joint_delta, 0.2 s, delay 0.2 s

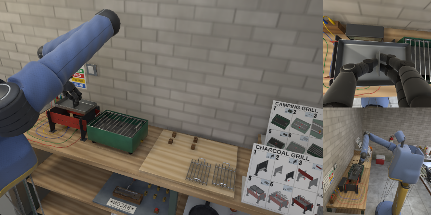R joints 111 0 -113 111 -71 -11 -77, 691 165 245, 42 -2 -91, 10 -99 7, 0, tips 0 -8 175, 15 12 177, -15 12 178. Torso joints 855. Base. Camera -261 -894 932, 80 37 -48, 44 -90 5

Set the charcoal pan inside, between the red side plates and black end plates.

R491462507461497505502500t500518490i500484493m500484492 B500500500
